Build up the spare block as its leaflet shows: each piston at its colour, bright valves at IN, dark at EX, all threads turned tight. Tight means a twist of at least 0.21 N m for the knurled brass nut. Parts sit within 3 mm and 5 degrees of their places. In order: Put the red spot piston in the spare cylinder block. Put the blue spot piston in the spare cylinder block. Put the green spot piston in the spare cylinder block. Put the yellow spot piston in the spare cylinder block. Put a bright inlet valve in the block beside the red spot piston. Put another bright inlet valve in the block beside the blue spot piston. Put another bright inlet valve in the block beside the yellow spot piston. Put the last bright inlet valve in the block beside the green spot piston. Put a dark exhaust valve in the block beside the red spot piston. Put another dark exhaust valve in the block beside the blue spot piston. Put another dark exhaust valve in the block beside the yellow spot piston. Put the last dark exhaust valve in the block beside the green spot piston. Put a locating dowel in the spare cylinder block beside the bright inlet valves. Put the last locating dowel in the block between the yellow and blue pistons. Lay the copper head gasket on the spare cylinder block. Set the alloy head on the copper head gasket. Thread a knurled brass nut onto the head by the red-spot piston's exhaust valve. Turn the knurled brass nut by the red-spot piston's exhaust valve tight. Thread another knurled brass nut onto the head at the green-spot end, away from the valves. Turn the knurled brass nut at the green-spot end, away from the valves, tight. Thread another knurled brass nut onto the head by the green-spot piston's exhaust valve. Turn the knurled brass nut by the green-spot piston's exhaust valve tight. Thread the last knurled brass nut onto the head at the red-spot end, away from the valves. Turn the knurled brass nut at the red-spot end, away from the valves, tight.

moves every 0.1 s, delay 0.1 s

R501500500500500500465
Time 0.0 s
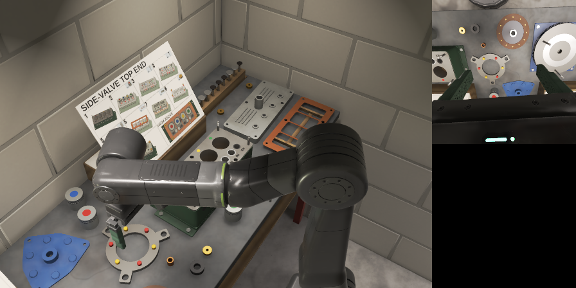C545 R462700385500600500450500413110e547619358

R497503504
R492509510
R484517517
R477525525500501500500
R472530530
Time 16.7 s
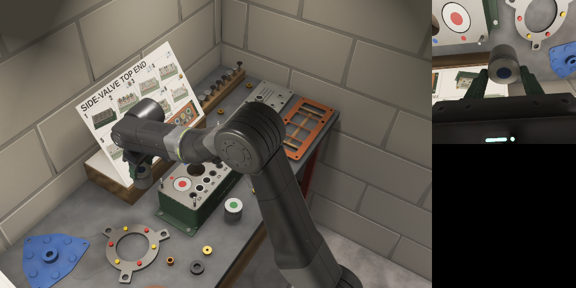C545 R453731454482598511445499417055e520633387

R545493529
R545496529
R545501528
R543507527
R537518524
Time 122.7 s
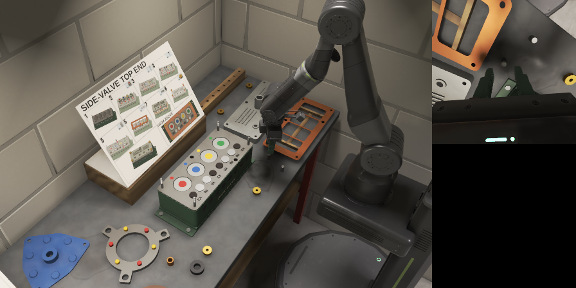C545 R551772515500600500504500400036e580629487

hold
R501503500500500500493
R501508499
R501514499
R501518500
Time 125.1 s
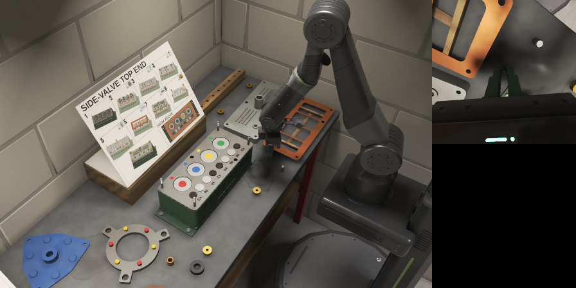C545 R551778514500600500504500400011e572633490

R489460479
R486459473
R482462471
R477465472
R471469474
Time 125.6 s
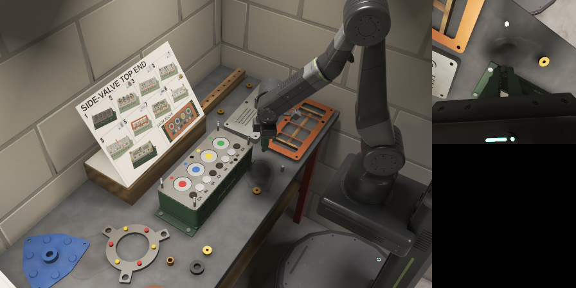C545 R543756501500600501504501400011e590623477

R465475476
R461485479
R461495484
R469504489
R483512494
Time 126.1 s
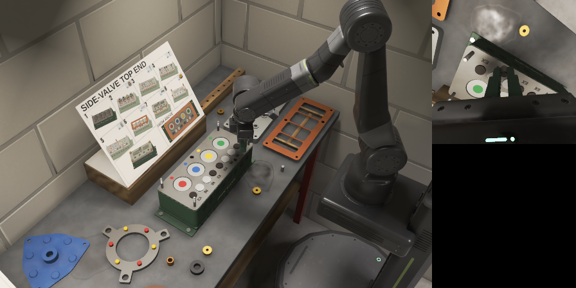C545 R523748490500600500504500400011e588624472

R493512498
hold
R501500500
hold
hold
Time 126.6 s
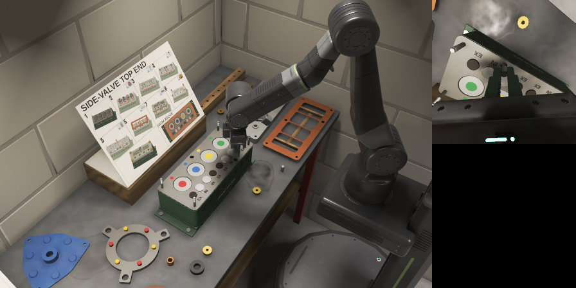C545 R520752488500600500504500400011e582626471

R501503501
R501507501
R501508501
R501508500
R501508500
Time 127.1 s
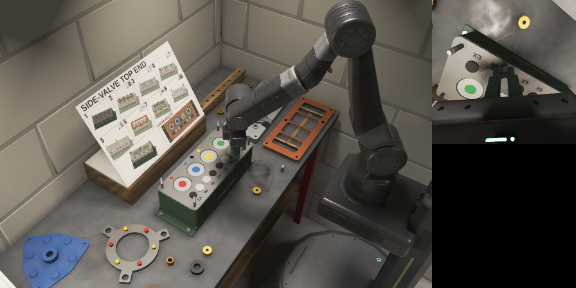C545 R520754489500600500504500400011e580627471

R501507500
R501504500
hold
hold
R501500500500500500517
hold
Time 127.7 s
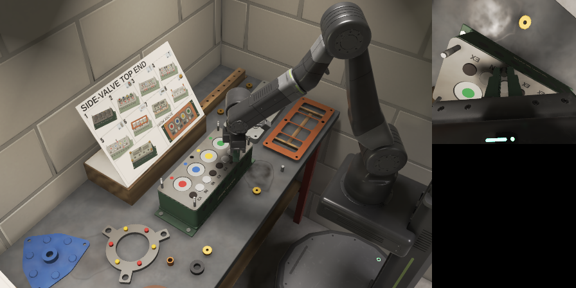C545 R520757488500600500504500400011e578628471

hold
hold
R501498500
R502490501
R505483501
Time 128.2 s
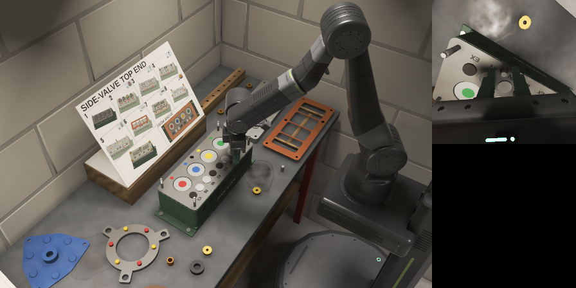C545 R520757488500600500504500400028e578628471

R515483504
R527487508
R539493511
R547499512
R549504513
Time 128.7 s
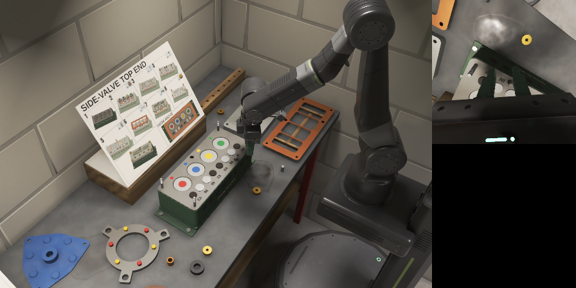C545 R534750492500600500504500400028e590623472

R548509513
R546516512
R542523511
R532531509
R522536506
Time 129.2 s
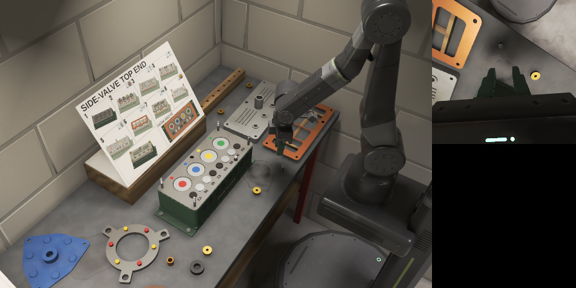C545 R558759499500600500504500400028e599620475

R512531503
R505521501
R502510501
hold
R501500500
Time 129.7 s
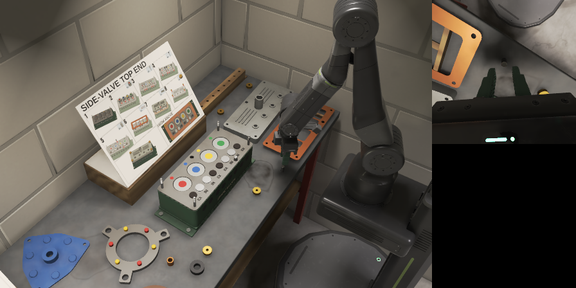C545 R563771500500600500504500400028e585625479

hold
R500501500
R500505500
R500511499
R500516499
R500519500
